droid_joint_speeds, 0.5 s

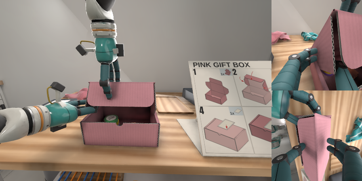R joints 132 21 -113 79 -64 58 -105, 509 79 177, 25 1 -97, 97 -2 25, 57, tips 0 -39 146, 12 35 146, -12 35 146. L joints 14 30 -15 121 -166 34 -72, 531 158 105, 90 -39 -19, -39 -92 3, 0, tips 0 10 145, 12 -5 146, -12 -5 146. Torso joints 471. Base. Head 0 15. Camera 200 0 250, 97 0 -26, 0 -100 0

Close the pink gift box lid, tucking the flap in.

[0.01, 0.00, -0.01, 0.05, -0.01, -0.02, 0.04, 0.71, 0.000, 0.005, -0.002, 0.000, -0.015, -0.001, 0.000, -0.015, -0.002, 0.00, -0.04, 0.04, 0.02, 0.06, 0.04, -0.08, 1.00, 0.000, -0.012, -0.012, 0.000, 0.010, -0.006, 0.000, 0.008, -0.005, 0.000, 0.000, 0.000, 0.000, 0.00, 0.00]
